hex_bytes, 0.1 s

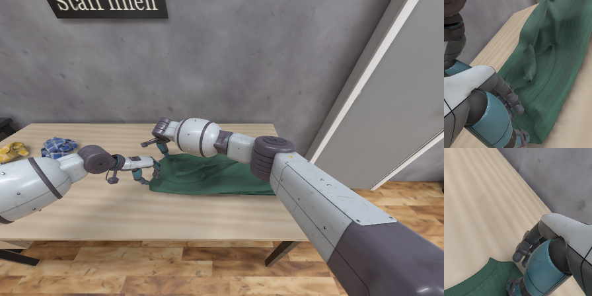R -322 595 596, 1 100 -1, -55 1 84, 30, tips 21 33 153, 30 83 154, 6 84 155. L -344 596 424, 1 100 1, -65 1 -76, 30, tips 21 -33 154, 30 -83 155, 6 -83 155. Base. Head 0 43. Camera 1452, 0 68 73, 100 0 0

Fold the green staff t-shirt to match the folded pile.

8227F97F77E97F6770BF38008008008008008008008008007DE7F67FD7EC80F86BBFD800800800800800800800800800800800800800800
